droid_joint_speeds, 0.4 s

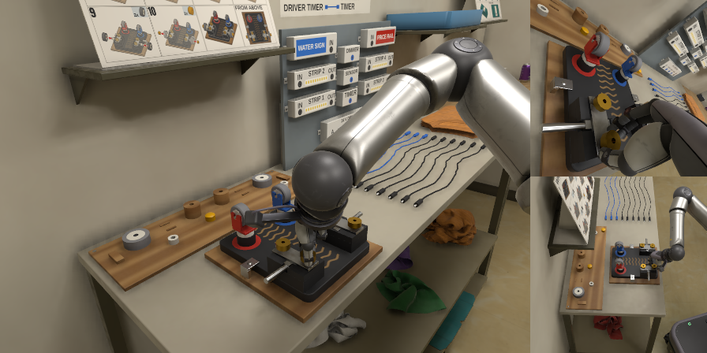R joints 136 50 48 131 -96 -98 140, 398 -204 76, 0 -1 -100, 35 -94 1, 19, tips 13 23 104, 20 53 105, 5 54 105, -8 36 47. Torso joints 703. Base. Camera 247 249 426, 40 -82 -40, -91 -42 -5

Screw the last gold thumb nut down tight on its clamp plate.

[0.00, 0.00, 0.00, 0.00, 0.00, 0.00, 0.00, 0.71, -0.008, -0.034, 0.008, 0.001, 0.024, 0.005, 0.001, 0.020, 0.008, 0.000, 0.000, 0.000, 0.000, 0.000, 0.000, 0.000]
